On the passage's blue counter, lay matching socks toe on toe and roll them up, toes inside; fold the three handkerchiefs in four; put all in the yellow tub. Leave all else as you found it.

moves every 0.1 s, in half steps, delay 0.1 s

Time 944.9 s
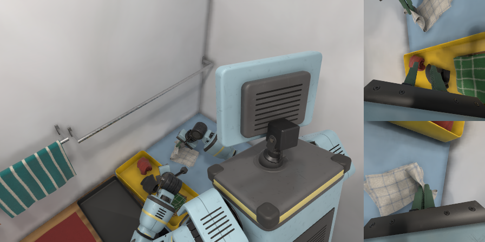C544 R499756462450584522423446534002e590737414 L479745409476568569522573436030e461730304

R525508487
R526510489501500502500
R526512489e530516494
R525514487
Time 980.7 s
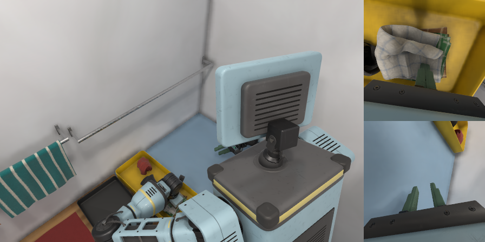C544 R555755453426567510434426510030e650748402 L490771379497600504569505428000e443702320

L498484501496500501500
L497480499490500501510
L496474499488500502500
L493472498488500502507
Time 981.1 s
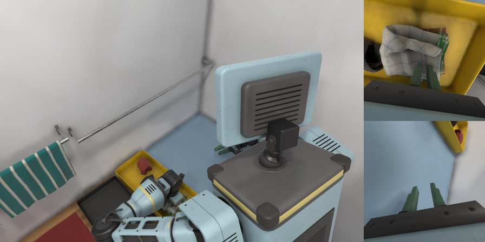C544 R555755453426567510434426510030e650748402 L490767379496600499569502428013e442701321

L492468494488500502500
L492466494487500500500
L495478497
L498492501
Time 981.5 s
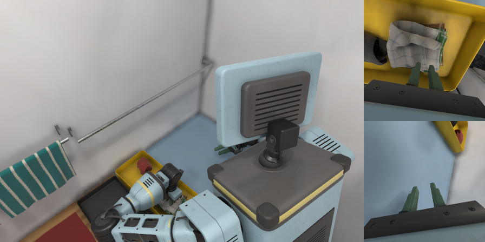C544 R555755453426567510434426510030e650748402 L488761378495600492569497428020e442699324

hold
hold
L503500503501484502503e500496506
L509500508503468501506
L511500509504462501500
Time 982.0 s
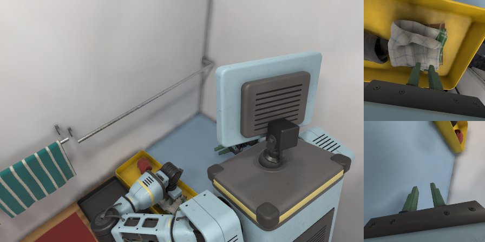C544 R555755453426567510434426510030e650748402 L488760378495599491570497429020e441698325

L511500509504462501504
L511500509504464501500
L511500509504464499503
L511500509504462499500
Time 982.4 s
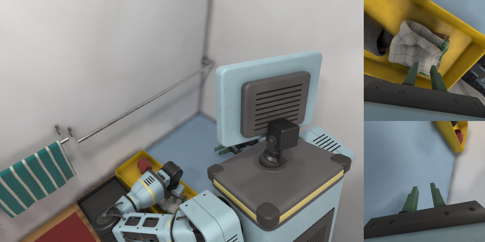C544 R555755453426567510434426510030e650748402 L491760380497600493589499454030e442700326

L511500507503462501503
L511500507503462501500
L511498509504464501503
L511498509504464501500
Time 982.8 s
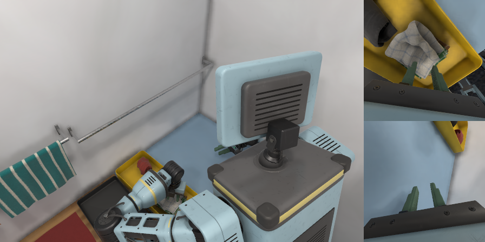C544 R555755453426567510434426510030e650748402 L493760382499600494598500480036e443702327

L511500509504462501504
L511500509504462501500
L511500509504464501503e504504505
L511500509504464501500e504504507
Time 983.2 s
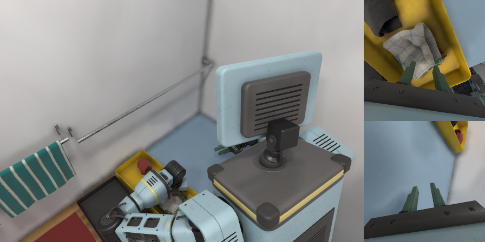C544 R555755453426567510434426510030e650748402 L496760383500600498600500508043e445704327

L511500507504466499500
L508500504502478499500
hold
hold
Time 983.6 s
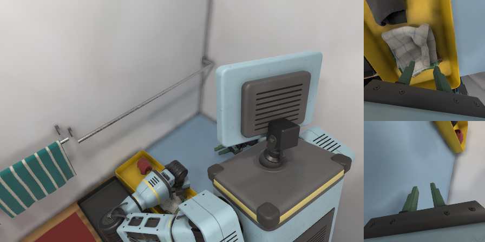C544 R555755453426567510434426510030e650748402 L498760385500600500595500531046e445706328

hold
L497512505500502500500
L495526510500504500497
L496530512500504500500
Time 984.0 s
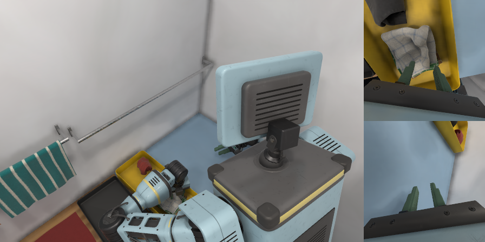C544 R555755453426567510434426510030e650748402 L497761386500600500595500530044e446706329

L497526510500504500500
L500522506500506500500
L499520504500506500497
L499516503
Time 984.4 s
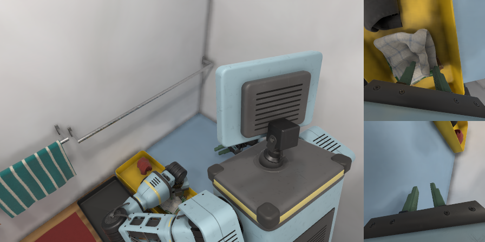C544 R555755453426567510434426510030e650748402 L497767388500600500596500526040e447708329

L501512502
L500506500
L500502500
hold
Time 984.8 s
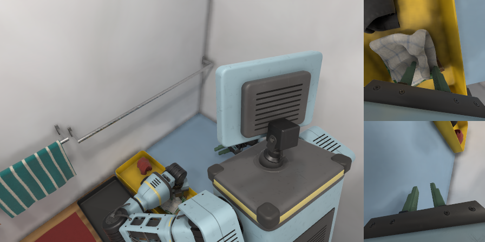C544 R555755453426567510434426510030e650748402 L497769388500600500597500526040e447709329

L500500500500500500495
hold
L500500500500500500497
hold
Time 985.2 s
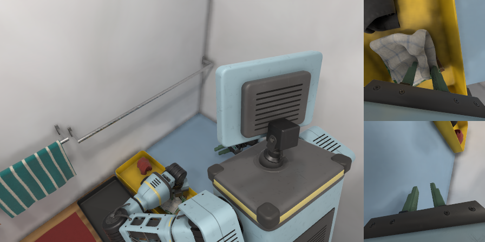C544 R555755453426567510434426510030e650748402 L497769388500600500597500526032e447709329

L503500501500500500495
hold
L503500501500500500495
hold
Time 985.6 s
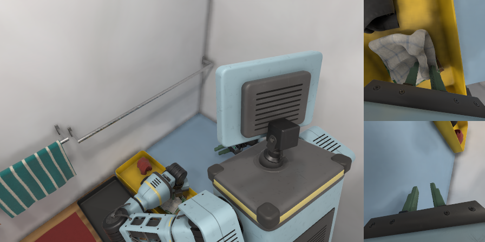C544 R555755453426567510434426510030e650748402 L497769388500600500597500526022e447709329

L503500501500500500495
hold
L503500501500500500495
hold
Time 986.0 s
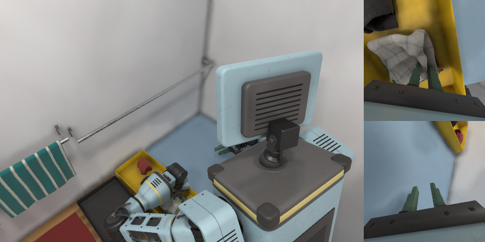C544 R555755453426567510434426510030e650748402 L498769388500600500597500526012e448709330

L502500499500500500497
hold
L500500500500500500497
L500500500
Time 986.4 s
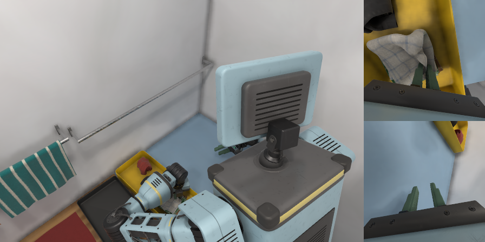C544 R555755453426567510434426510030e650748402 L498769388500600500597500526009e448710330

L500500500500500500506
hold
hold
L500500500500500500497
